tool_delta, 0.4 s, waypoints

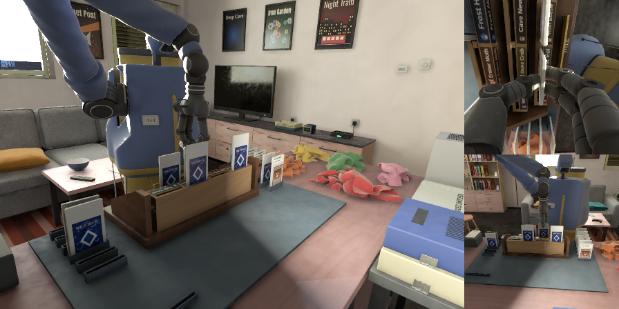R -120 242 894, -3 100 4, -74 -5 67, 1, tips 0 -11 176, 15 12 178, -15 13 177. Base. Camera 436, 1 28 96, 100 -4 0

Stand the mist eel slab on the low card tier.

R500500510500500500499t500515492i500486494m500487495 B500500500
